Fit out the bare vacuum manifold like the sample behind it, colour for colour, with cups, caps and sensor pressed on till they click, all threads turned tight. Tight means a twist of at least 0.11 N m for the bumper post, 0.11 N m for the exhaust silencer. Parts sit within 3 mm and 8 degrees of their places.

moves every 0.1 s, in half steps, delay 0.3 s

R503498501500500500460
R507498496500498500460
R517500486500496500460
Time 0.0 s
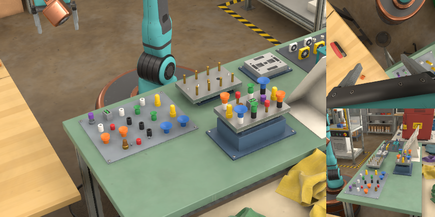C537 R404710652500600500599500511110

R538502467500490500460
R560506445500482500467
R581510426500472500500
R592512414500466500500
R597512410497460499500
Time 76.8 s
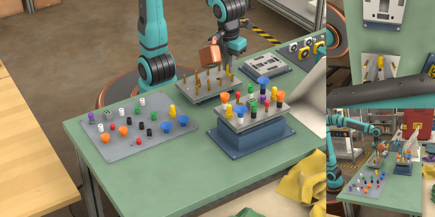C537 R544749639501600500566500425014

R496496501501638502500
R496496501501638502500
R496496501501618502500
R496496501502576499500
hold
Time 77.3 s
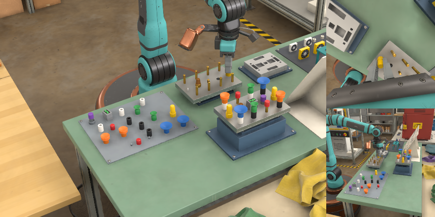C537 R544749639500600500471500404014

hold
hold
R496496501501502502500
hold
hold
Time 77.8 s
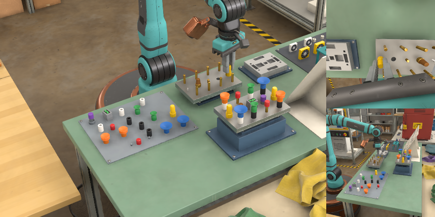C537 R544749639500600500426500432014

R496496501500500500510
R496496501500500500508
R499496503500496500500
R499498503501458502500
R499498503501414502500
R498498501500378500500
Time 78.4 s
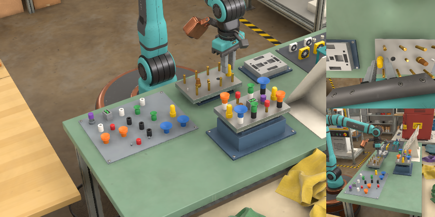C537 R543749639500600500426500433022

R499498503500364500500
R499498503500360500500
R499498503500360500500
R498498501499360498500
R498498501499360498500
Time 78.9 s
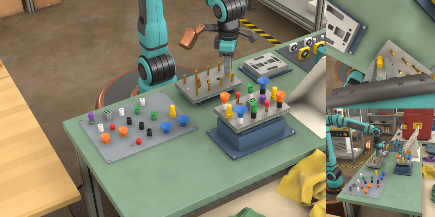C537 R543749639500600500487500401022

R499496503499360498500
R499496503497360499500
R499498503497360499500
R499498503499360498500
R498498501500360500500
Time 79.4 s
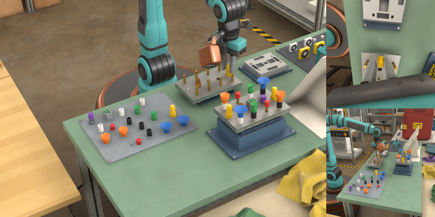C537 R543749639500600501579501439022

R498498501499360498500
R498498501499360498500
R499498503499360498500
R499496503500360500500
R499496503500360500500
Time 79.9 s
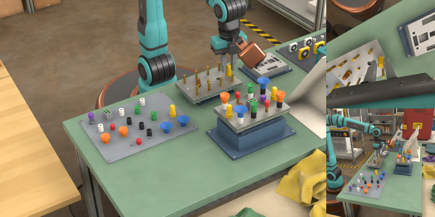C537 R543749639500600500592500538022

R498496501502360499500
R498498501502360499500
R498498501502360499500
R499498503500360500500
R499498503500360500500
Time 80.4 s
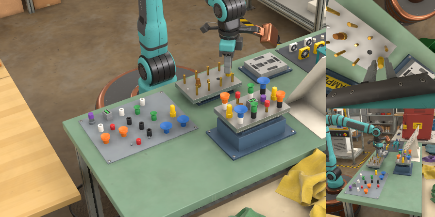C537 R543749639500600500514500599022

R501498502500360500500
R500498500502360499500
R498498501502362499500
R498498501501362502500
R499498503500366500500
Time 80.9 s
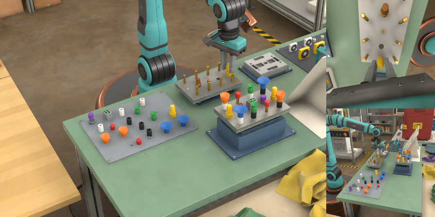C537 R543749639500600499421501562022

R499498503500402500500
R499498503500446500500
hold
R499496503499496503485
hold
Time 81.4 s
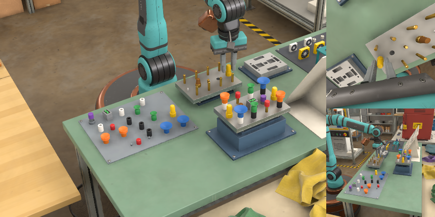C537 R543749639501600500403501475022

hold
R498498501
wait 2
R498498501500546500500
R498498501500590500500
R498498501500624500500
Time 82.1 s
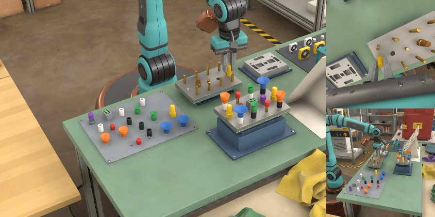C537 R544749639500600500404500471015

R498498501500634500500
R498498501500636500500
R498498501500636500500
R498498501500636500500
R497498499500636500500
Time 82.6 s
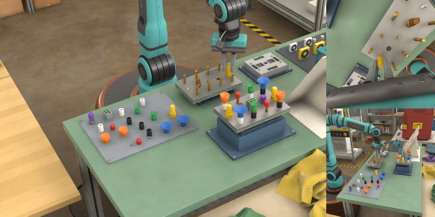C537 R544749639500600500405500530015

R497498499500638500500
R497496499498638501500
R497496499498638501500
R497496499499636503500
R496496499501636502500
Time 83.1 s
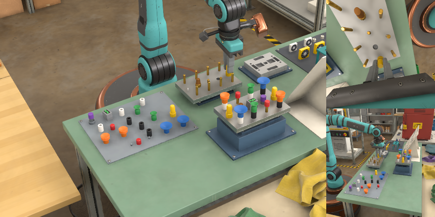C537 R544749639500600500475500597015

R496496499501636502500
R496496499498636501500
R496496499498636501500
R496496499499638503500
R496496499501638502500
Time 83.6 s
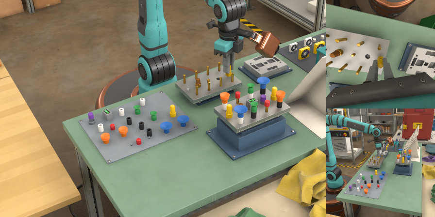C537 R544749639500600501568499573015

R496496501501638502500
R496496501501636502500
R496496501501636502500
R496496501499638503500
R496496501499634503500
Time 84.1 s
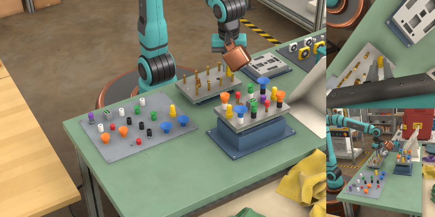C537 R544749639501600500598500481015

R499496503501598502500
R499496503
hold
hold
hold
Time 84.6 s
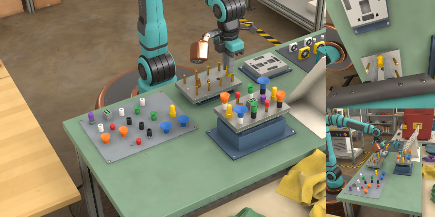C537 R543749638500600500541500409015

R498496501500502500500
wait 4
R498496501500502500510
R498496501500502500508
hold
hold
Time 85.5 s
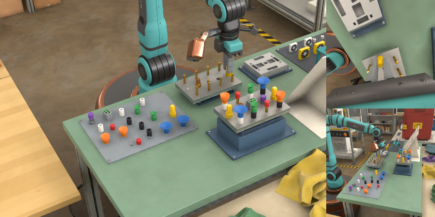C537 R543749639500600500535500406015

R498492501
R498480501
R496458499
R491430499
R476422485500488500507
R447438460500466500500
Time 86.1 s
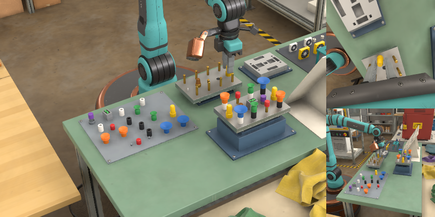C537 R543748638500600500534500406023

R421466437500440500500
R405490426500420500500
R402502424500406500500
R405506426497400499500
R407508425497398499500
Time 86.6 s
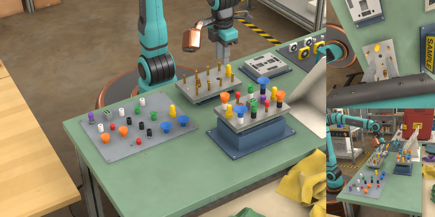C537 R536736633500600500549500413030

R407508427498398501500
R405510426498398501500
R402508424498400501500
R402516424498408501500
R410530430498424501500
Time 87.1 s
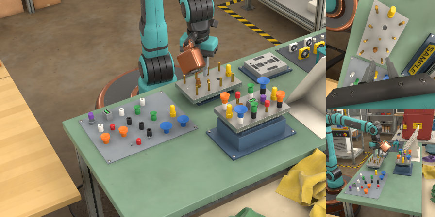C537 R516737616500600501594500467030

R427544444500446500500
R454554467500470500500
R478550484
R493536498
R498520501
